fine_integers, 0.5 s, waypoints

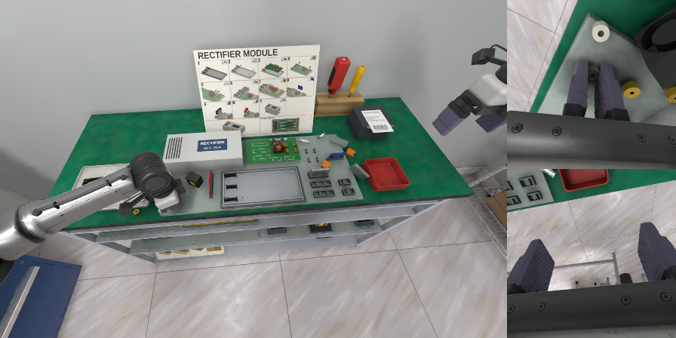R 506 -495 282, 0 0 -100, 0 -100 0, 94. L 494 212 27, 0 0 -100, 94 34 0, 12. Camera 230 -6 587, 55 -5 -84, -9 -100 0
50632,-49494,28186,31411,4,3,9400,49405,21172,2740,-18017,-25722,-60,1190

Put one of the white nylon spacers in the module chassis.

50635,-49491,28186,31411,3,2,9400,49400,21173,6342,-18016,-25722,-53,0
